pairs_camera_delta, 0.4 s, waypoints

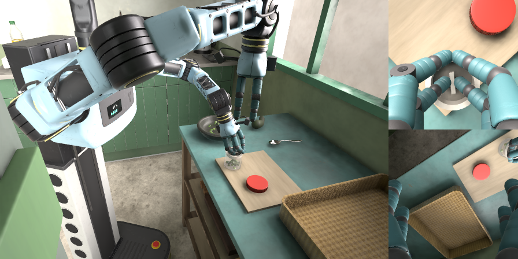R 133 -65 612, -2 87 50, 23 -48 85, 112, tips 19 -66 131, 19 66 131, -19 66 131, -19 -66 131. L 173 83 941, 39 88 28, -44 44 -78, 0, tips 19 5 131, 19 -8 131, -19 -10 131, -19 9 131. Base. Camera 633, 2 -87 -50

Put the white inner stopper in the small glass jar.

R: position x=+0 y=+0 z=+0 rotation rx=+0.1 ry=+0.0 rz=+0.0 | L: rotation rx=+0.0 ry=-0.5 rz=-0.5 grip=+12 thumb thumb_x=+0 thumb_y=+8 thumb_z=+1 index index_x=+0 index_y=-6 index_z=+1 middle middle_x=+0 middle_y=-4 middle_z=+0 ring ring_x=+0 ring_y=+6 ring_z=+0 | base forward=+0 left=+0 turn_left=+0.0
